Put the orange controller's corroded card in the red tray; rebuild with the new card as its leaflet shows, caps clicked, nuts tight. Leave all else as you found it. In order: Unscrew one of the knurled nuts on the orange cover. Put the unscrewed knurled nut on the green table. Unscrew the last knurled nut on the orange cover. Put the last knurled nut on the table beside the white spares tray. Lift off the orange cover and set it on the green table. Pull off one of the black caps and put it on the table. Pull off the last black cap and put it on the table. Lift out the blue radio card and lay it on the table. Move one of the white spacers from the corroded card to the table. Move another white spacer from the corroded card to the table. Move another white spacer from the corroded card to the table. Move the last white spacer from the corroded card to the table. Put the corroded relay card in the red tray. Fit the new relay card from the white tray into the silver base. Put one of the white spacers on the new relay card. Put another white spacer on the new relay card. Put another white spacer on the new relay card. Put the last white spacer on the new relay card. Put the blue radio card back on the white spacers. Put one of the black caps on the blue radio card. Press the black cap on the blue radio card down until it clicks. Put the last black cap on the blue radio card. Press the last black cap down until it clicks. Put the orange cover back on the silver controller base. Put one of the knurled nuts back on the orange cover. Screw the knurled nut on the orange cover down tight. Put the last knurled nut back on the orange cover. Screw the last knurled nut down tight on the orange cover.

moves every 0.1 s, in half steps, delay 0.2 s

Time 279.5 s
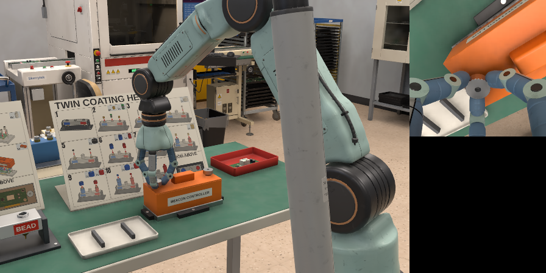C517 R474614521500600500583500445020t500482646i515509646m484508646e529506471

R498500500500482500500t500499500i501501500m499501500
R500500500500444500500t500497500i502501500m497502500
R500500500500404500500t500497500i502500500
R500500500500386500500
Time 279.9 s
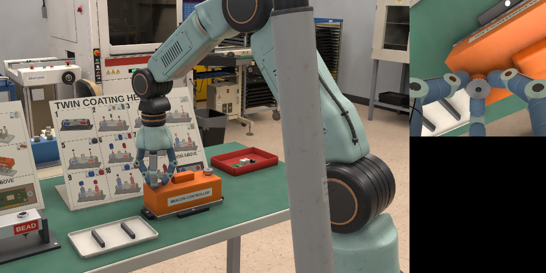C517 R474614521500600500593500463024t500480646i517511646m482509646e529506471

R500500500500382500500
R500500500498382500500t500499500i502501500
R500500500498384500500m499501500
R500500500500382500500
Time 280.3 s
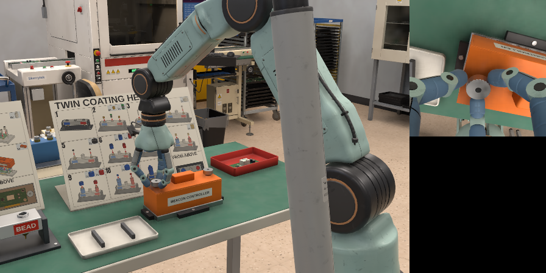C517 R474614521500600500588500547027t500478646i519511646m481510646e529506471

R500500500500380500500t500499501m499501501
R500500500500382500500m499501501
R500500500500382500500i501500500
R500500500498382500500t500499500
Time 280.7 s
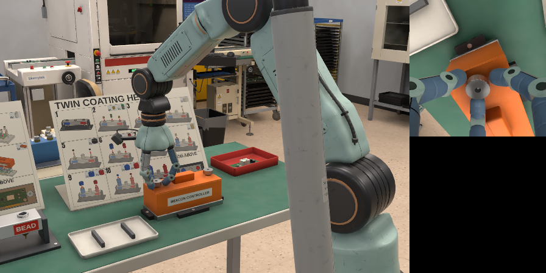C517 R474614521500600500518500598030t500477647i520512646m480512646e529506471

R500500500498382500500
R500500500500382500500
R500500500500382500500
R500500500500382500500
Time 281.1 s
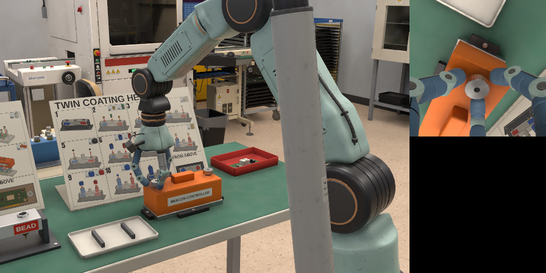C517 R474614521500600500434500575031t500476647i521512646m480512647e529506471

R500500500500382500500
R500500500500382500500
R500500500500380500500
R500500500500380500500
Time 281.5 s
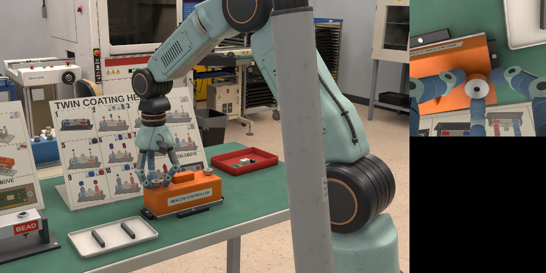C517 R474614521500600500400500496031t500476647i521512646m480512647e529506471

R500500500500382500500
R500500500500382498500
R500500500500382498500
R500500500500382500500
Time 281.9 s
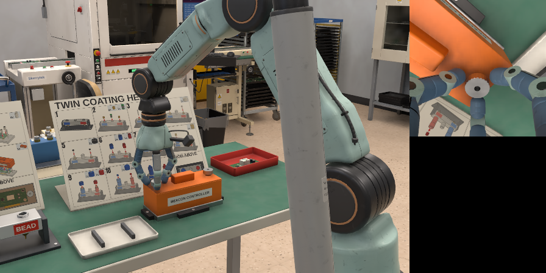C517 R474614521500600500441500419031t500476647i521512646m480512647e529506471

R500500500500390500500
R500500500500432500500
hold
hold
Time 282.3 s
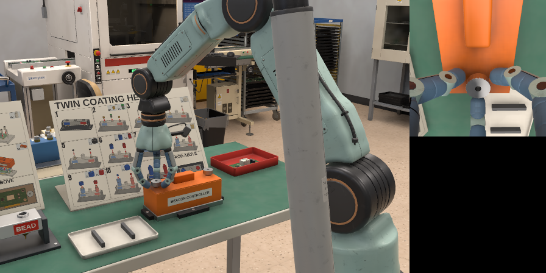C517 R474614521500600500510500401031t500476647i521512646m480512647e529506471

R500500500500500500500
hold
Rt500505500i496498500m504497500
R502500500500502500500
R502500500500504500500t500505500i496498500m504497500
R500498500500506500500t500501499m502499499
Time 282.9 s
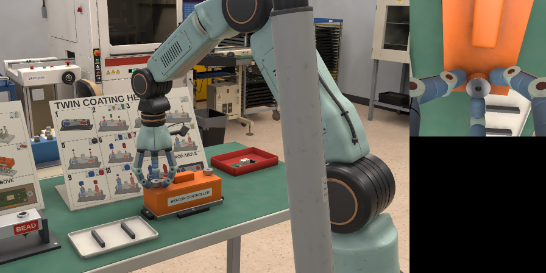C517 R474614521500600500512500401025t500480647i518510647m482510647e529506471

R500500500500514500500t500505498i493496497m508496497
R500500500500552500500t500509496i489494494m512494494
R500500500500592500500i489494494m511493494
R500500500500610500500t500509496i488495494m511493494
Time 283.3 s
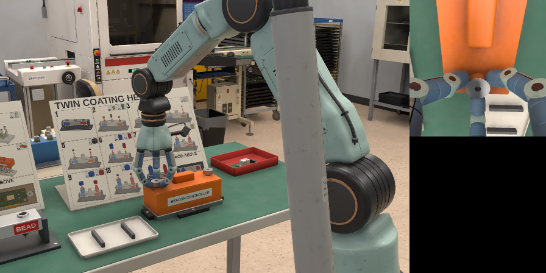C517 R474614521500600500492500400021t500482646i517508646m484509646e529506471

R500498500500616500500i486495493m512492493
R500498500500616500500t500511495i485494492m514491492
R500500500500616500500i484493492
R500498500500616500500
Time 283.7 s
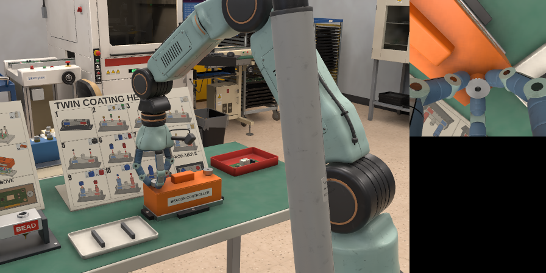C517 R474614521500600500420500440020t500482646i517508646m485509646e529506471

R500498500500614500500i484494492
R500500500500614500500
R500498500502616500500
R498498500502616500500
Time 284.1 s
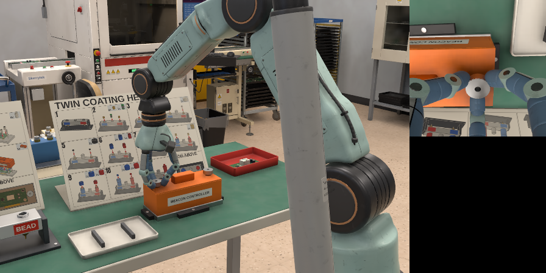C517 R474614521500600500402500522020t500482646i516508646m484508646e529506471

R498500500500616500500
R500498500500614500500
R500498500500614500500
R498500500502614500500
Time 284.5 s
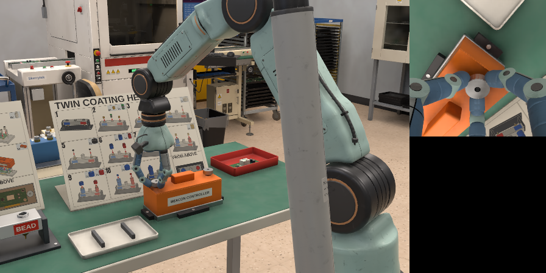C517 R474614521501600500454500589020t500482646i516508646m484509646e529506471

R498500500502616500500
R498498500500616502500i484497493m513489492
R498498500500612502500
R500500500500596500500t500511495i483500493m511484492
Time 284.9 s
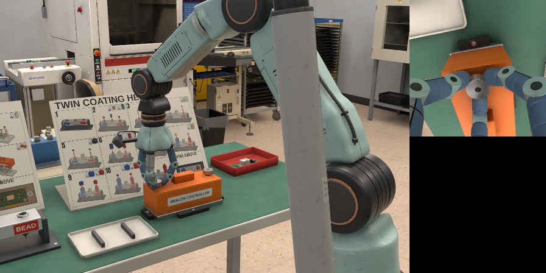C517 R474614521500600500537500593020t500482646i517505645m487513646e529506471

R502500498500578500500i484501494m509481492
R502498498500562500500i484503494m507478492
R500498500500546500500i483504494m505477492
R500500498500526498500
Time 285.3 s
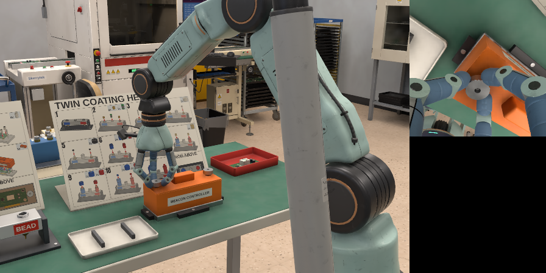C517 R474614521500600500584501555019t500482646i516503645m490515645e529506471

R502500496t501512494i485507494m506476491
hold
hold
Rt501511495i488504496m508480492
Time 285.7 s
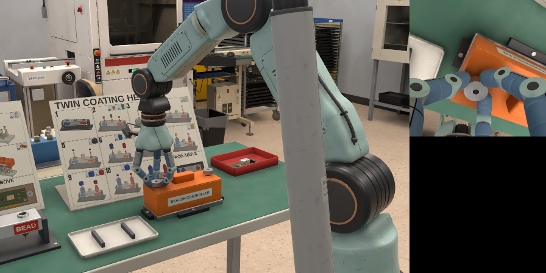C517 R474614522500600500589500545018t500482646i514503644m489516646e529506471

Rt500505498i495499498m504494497
Rt500501500i501497500m499501500
Rt500498500i503498500m497502500
Rt500496500i504499500m495502501
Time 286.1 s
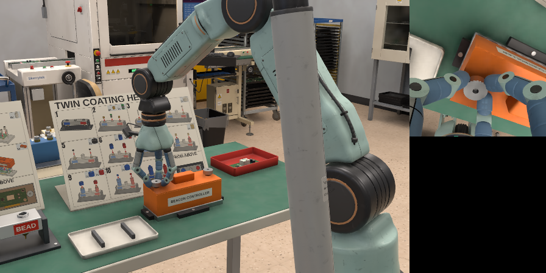C517 R474614522500600500589500545020t500481646i513510645m490517645e529506471

Rt500489500i511502501m487503501
Rt500490500i513504501m487500501
Rt500494500i510505501m490498500
Ri504504501m495497500
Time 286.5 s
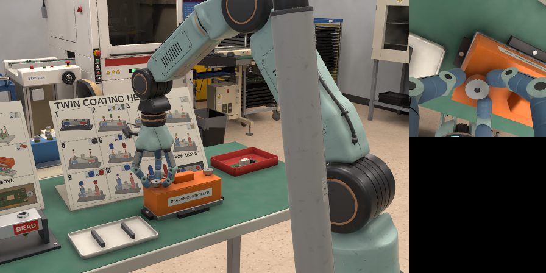C517 R474614521500600500589500545038t500472646i522511646m479519646e529506471

hold
Rm499499500
R500482500
R500458500
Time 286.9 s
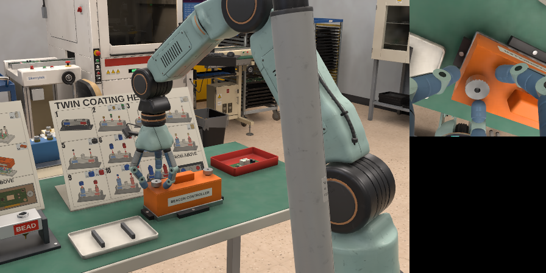C517 R474614521500600500589500545044t500470646i527515646m475516646e529506471

R512432480
R528410454
R540408436
R544424430500500500500
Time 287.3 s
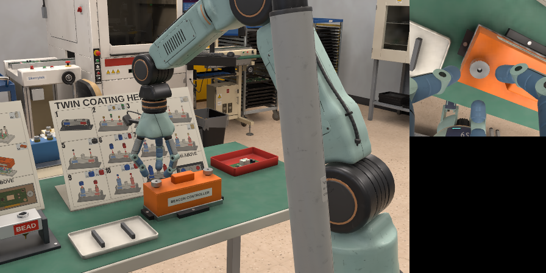C517 R477600517500600500589500545044t500470646i526515646m474516646e536500464

R532452452
R514480480
hold
hold
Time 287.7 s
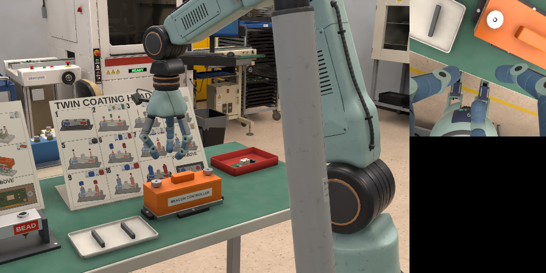C517 R483589506500600500589500545044t500470646i526515646m474516646e546494455

hold
hold
hold
hold
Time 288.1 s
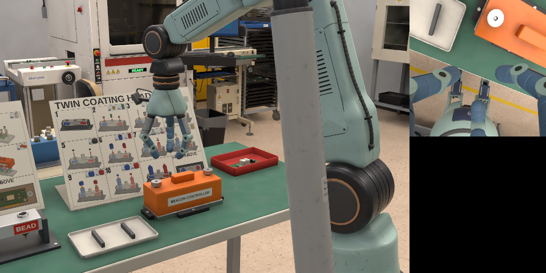C517 R483589506500600500589500545044t500470646i526515646m474516646e546495455

hold
hold
hold
hold
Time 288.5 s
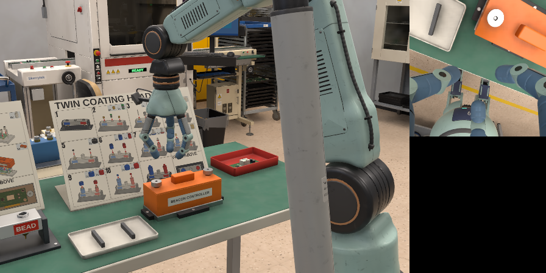C517 R483589506500600500589500545044t500470646i526515646m474516646e546495455

hold
hold
hold
hold
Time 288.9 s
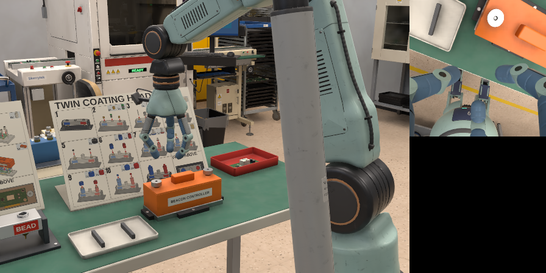C517 R483589506500600500589500545044t500470646i526515646m474516646e546495455

done
